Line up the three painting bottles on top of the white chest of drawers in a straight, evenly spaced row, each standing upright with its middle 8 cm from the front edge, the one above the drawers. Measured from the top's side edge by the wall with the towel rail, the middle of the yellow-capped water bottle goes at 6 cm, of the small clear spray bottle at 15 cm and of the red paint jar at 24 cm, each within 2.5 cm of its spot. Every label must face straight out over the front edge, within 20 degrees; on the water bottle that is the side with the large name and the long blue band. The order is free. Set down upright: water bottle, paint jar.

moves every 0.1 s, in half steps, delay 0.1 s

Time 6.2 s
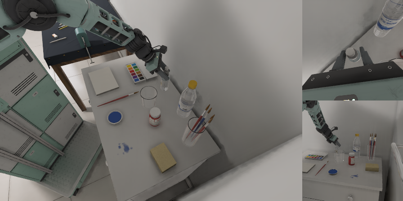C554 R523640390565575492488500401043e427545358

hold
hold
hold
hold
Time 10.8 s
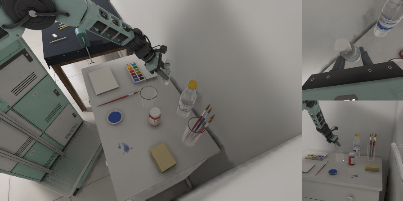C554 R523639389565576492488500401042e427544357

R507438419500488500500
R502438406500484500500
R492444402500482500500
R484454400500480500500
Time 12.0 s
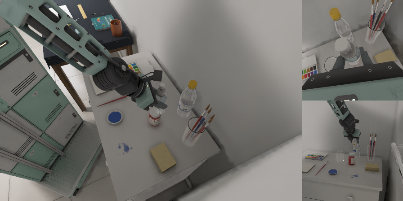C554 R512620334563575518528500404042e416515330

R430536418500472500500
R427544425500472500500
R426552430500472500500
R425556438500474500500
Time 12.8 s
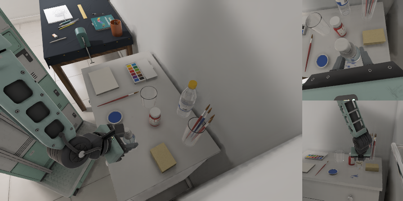C554 R484640306552575540561500421042e422521309

R479544489498496501500
R492534495
R498522501
R499510503
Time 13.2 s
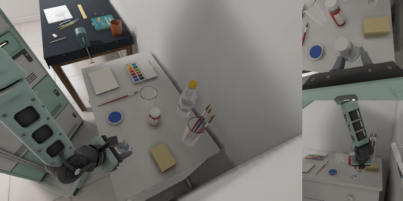C554 R479650302550576542564500423042e426528305

hold
R498500501
hold
hold
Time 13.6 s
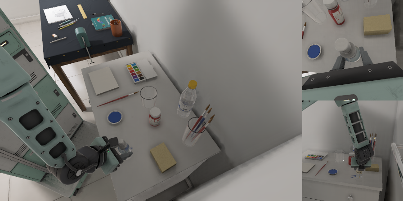C554 R479651302550576542564500423042e427529305

R498498501
hold
hold
hold
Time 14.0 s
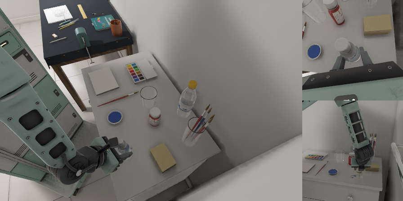C554 R479651302550575542564500423042e427529305

hold
hold
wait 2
R498498501500500500525
hold
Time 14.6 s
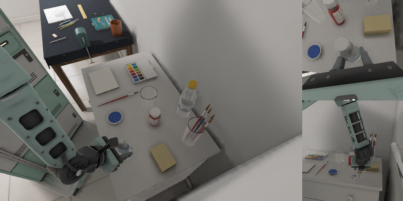C554 R479651302550576542564500423042e427529305

hold
hold
hold
hold
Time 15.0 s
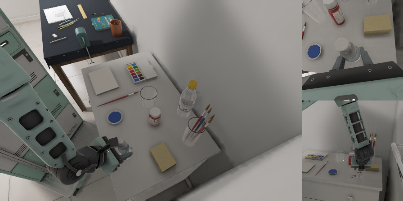C554 R479651302550575542564500423043e427529305

hold
hold
hold
hold
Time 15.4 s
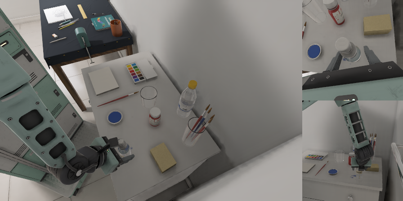C554 R479651302550576542564500423067e427529305

R499498503
hold
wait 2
R487476494
R480450486
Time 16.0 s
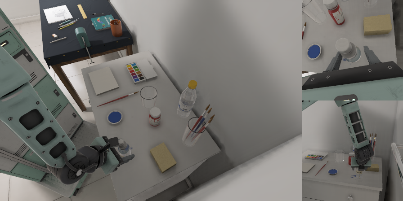C554 R479651302550576542564500423067e427529305

R488420491500502500500
R509404507500506500505
R527396521502514499500
R539396530502526499500
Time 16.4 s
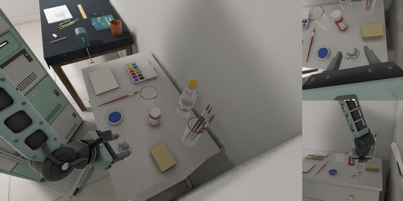C554 R479635302552575540562500421067e419518307

R548402541501532497500
R554410547501536497500
R558418554501538497500
R561426559501538497500
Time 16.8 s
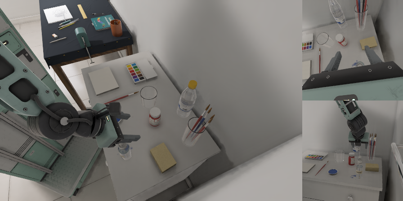C554 R489615310561574528542500409072e407506316

R561434563501540497500
R559444563501538497500
R545460552501532497500
R534474540499524498500
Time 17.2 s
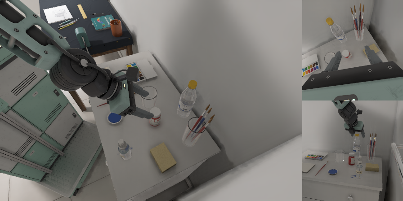C554 R502603322567573511516500401072e401502325

R527482533499520498500
R529482534499520498500e511504472
R538478545501526497500e520512472
R547474556501534497500
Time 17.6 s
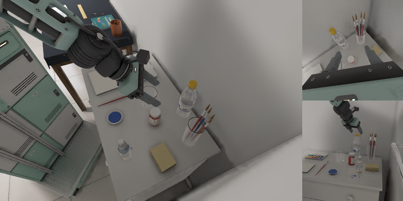C554 R508599330569572500499500400072e401502325

R550478572499536498500
R549480573498538497500
R548486572498540497500
R547488570498540497500
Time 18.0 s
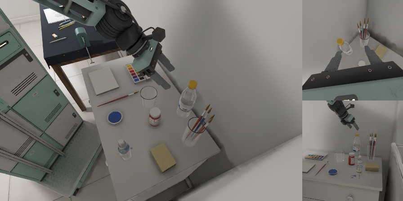C554 R519595344568571481473500404072e409508330

R543494563498538497500
R539498558498536497500
R533506543498530497500
R531514528499520498500
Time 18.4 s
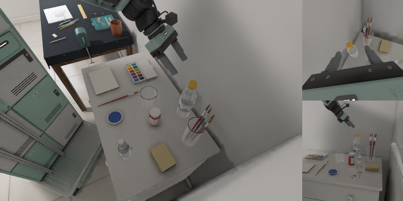C554 R527594355562570465451500413072e418522343

R520512514499510498500
R508504505
hold
hold
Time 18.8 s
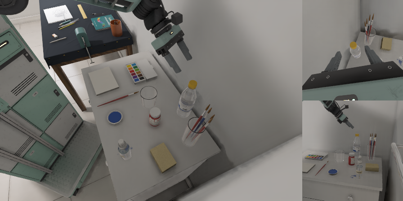C554 R532597359559570458442500418072e424531348

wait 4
R496498498
hold
hold
hold
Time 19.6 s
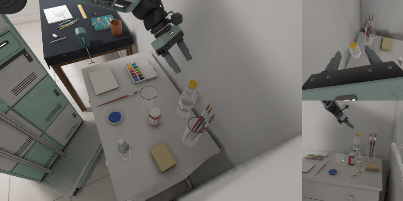C554 R532597359559569459443500418072e423531348

R509516492
R521536485
R532554476
R535556477
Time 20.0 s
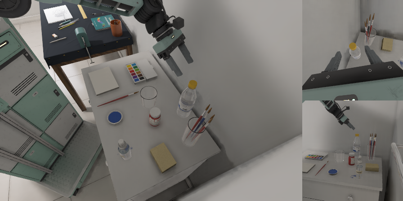C554 R534600357559570458443500418072e425534347

R532554476
R527546479
R521534485
R514526489
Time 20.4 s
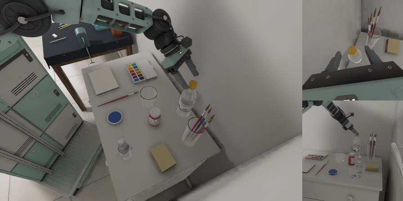C554 R541612352559570458443500418072e431544346

R506514494
R502502499
hold
R498498501500500500460
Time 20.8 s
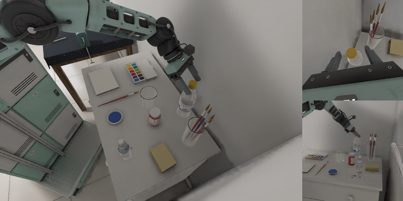C554 R543616350559569459443500418072e433548346

R497498499500500500460
R497498499500500500460
hold
R498498501500500500460
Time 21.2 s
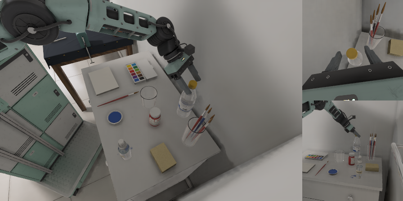C554 R543616350559570459443500418055e433548346

R498498501500500500484
hold
hold
hold
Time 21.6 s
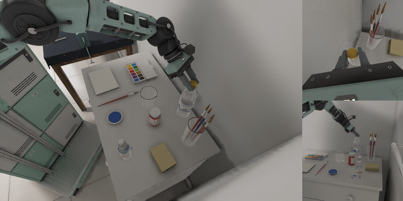C554 R543616350559570459443500418031e433548346

hold
R497496499
R497488499
R498478501500500500490
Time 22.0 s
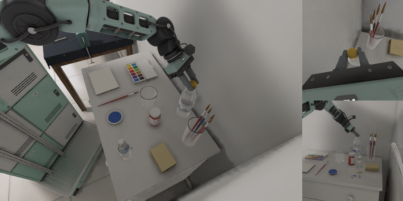C554 R543616350559570459443500418031e433548346

R498460501
R498450501501500497500
R498446501
R497454502
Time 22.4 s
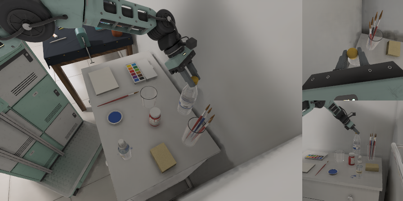C554 R543609350559570459443500418030e432545345

R496470500
R497486499
hold
hold
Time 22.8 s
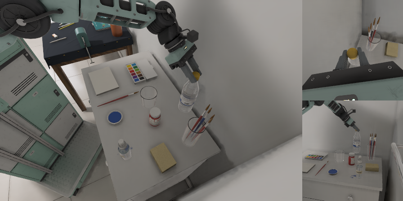C554 R543604350559570459443500418030e431542344

hold
hold
hold
R499494503
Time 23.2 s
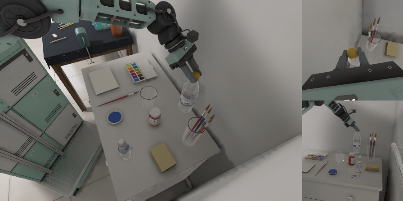C554 R543604350559570459443500418030e431543344

hold
hold
hold
R480486479
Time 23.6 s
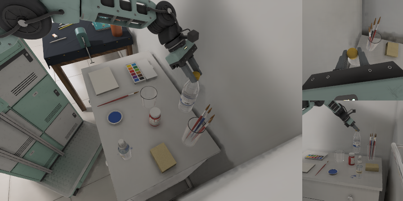C554 R543604351559570459443500418030e431543345

R463476454
R449466430
R440466424498494501500
R436464417498484501500
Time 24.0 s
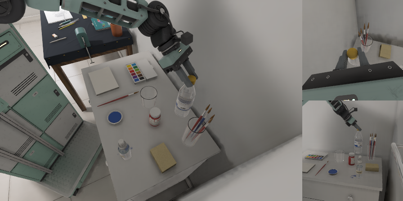C554 R536600341560569459443501418030e426532340

R433468416500476500500
R436474420500470500500
R434478421500464500500
R436484424500462500500
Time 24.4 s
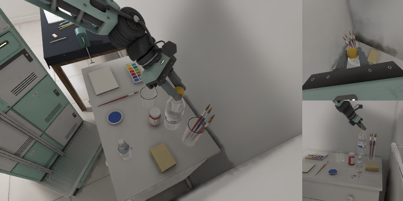C554 R523595323566569471460500408030e413513329

R438490428500462500500
R444498433500462500500
R444502438500462500500e468476486
R445506440500462500500e479486492
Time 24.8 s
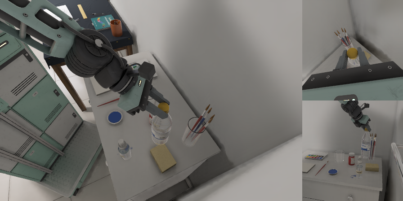C554 R511594308571569490487500401030e402502320

R447508443500462500500e488492479
R449516442498462501500e496498463
R451518445500462500500e503504454
R455524448500462500500
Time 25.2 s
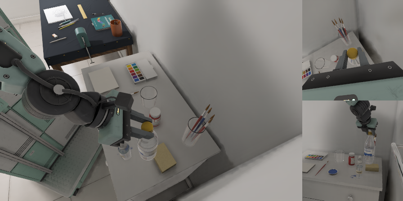C554 R502597297571570508511500401030e399500316

R455528452500462500500
R460534456500462500500
R464536459502464499500
R472540468502468499500
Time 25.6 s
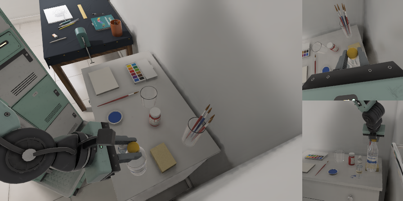C554 R492604286566570529541500409030e402503306

R478538478499476498500
R487534489500486500500
R493528497
R498520501
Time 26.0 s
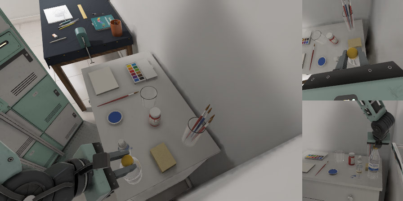C554 R488613281561569539554500416030e408510298

R498512501
R498504501
hold
hold
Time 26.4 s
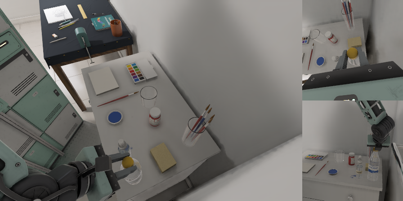C554 R488616281561569539554500416030e409512297

R498500501500500500525
hold
hold
hold
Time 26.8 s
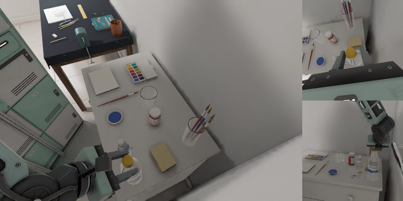C554 R488616281561569539554500416055e410512296

hold
hold
hold
hold
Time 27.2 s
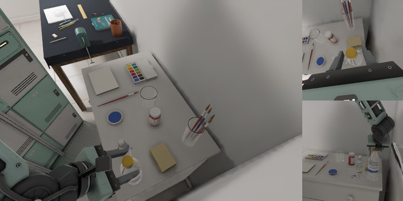C554 R488616281561569539554500416055e410512296

R485478495
R476458491498498501500
R486440504498488501500
R506440529497476502500
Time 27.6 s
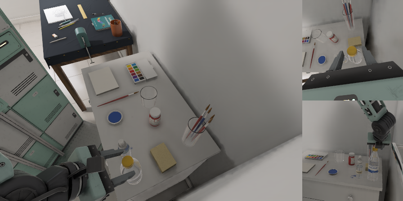C554 R486611280560570539555500416055e407509297

R525460562498470504500
R535486586498468504537
R536514595498470504500
R532530595497474502500
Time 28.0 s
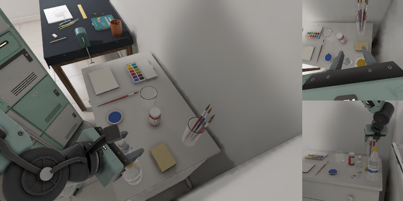C554 R491605293549572550571500430055e407508301

R526544594497476502500
R522552592497476502500
R519560582497478502500
R517566579498480501500
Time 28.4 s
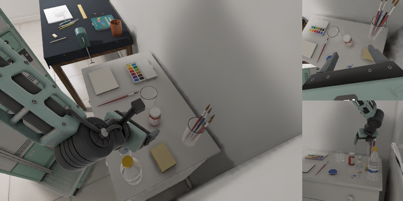C554 R497614312538574555582500443092e415514307

R514570571498482501500
R513568560497484499500
R513560548497488499500
R510548536
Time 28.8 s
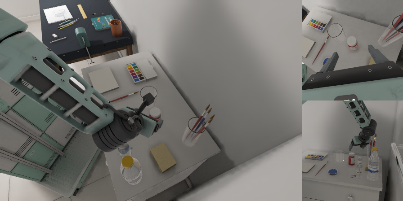C554 R500627324531575559588500453092e424524311

R505524520500498500500
R500508507
hold
hold
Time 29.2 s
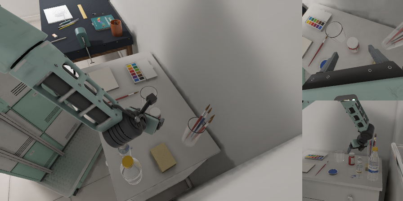C554 R502634329529575559590500456092e427529312

hold
R504516511
R510538524
R514554536
R515560537
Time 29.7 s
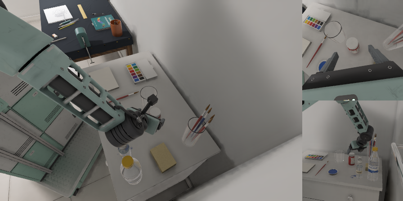C554 R503638331529575559590500456092e429532313

R514556536
R511550531
R511538526
R507528519
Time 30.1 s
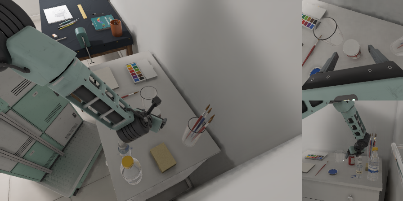C554 R506650338529575559590500456092e434541315

R503514510
hold
hold
R498498501500500500460
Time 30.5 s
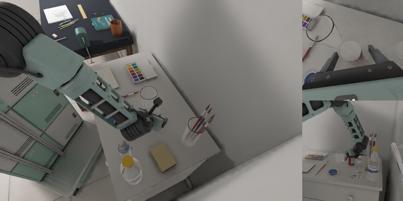C554 R507654341529575559590500456092e436545316

R498498501500500500460
R498498501500500500460
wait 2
R498498501499500498471
hold
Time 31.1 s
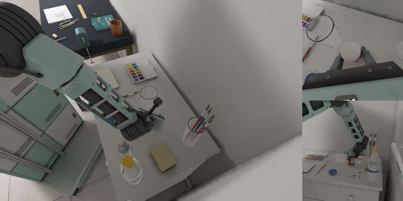C554 R507654341529575559590500456052e436545316

R498498501500500500500
hold
hold
hold
R498490501500500500490
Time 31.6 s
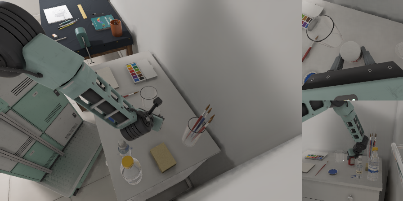C554 R507654341529575559590500456051e436544316

R498480501
R498464501
R498454501
R498452501
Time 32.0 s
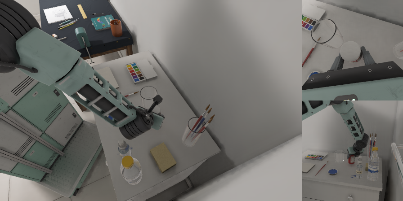C554 R507649341529575559590500456050e435542316

R498458501
R498474501
hold
hold
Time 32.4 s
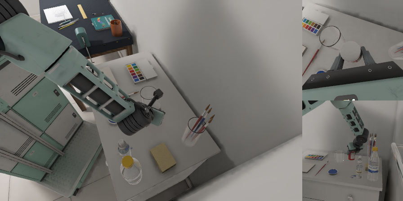C554 R507643341529575559590500456050e432537317

hold
hold
R491496496500510500500
R481496492500522500500
R473496490499530498500
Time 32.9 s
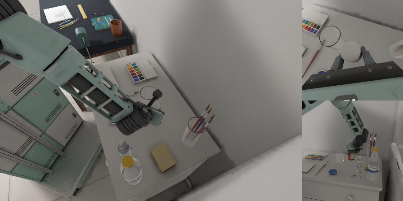C554 R506643340532575558588500452050e432536317

R471496490500534500500
R471498487500538500500
R471500487500540500500
R470500485500540500500
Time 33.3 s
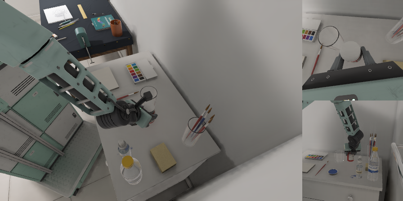C554 R501643338546575548572500431050e427528316

R470498485500538500500e484476528
R470500485498540501500
R472500484498540501500
R472500484500540500500
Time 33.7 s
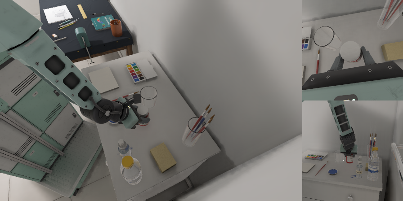C554 R495643335557576533550500414050e424523320

R474500483500540500500e486494569
R473500486500540500500e484498582
R476498487500540500500e482500576
R473498486499540498500e482500567
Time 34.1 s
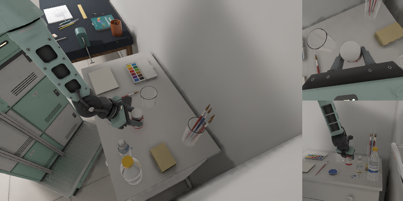C554 R489644331563576516524500403050e421521334

R472500484499540498500
R473500486500540500500
R475500485500540500500
R473500486500540500500
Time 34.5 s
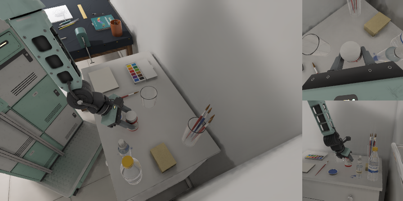C554 R485644328566575500499500400050e417521347

R473502486498540501500
R473502486500540500500
R474502488499540498500
R471502487499540498500
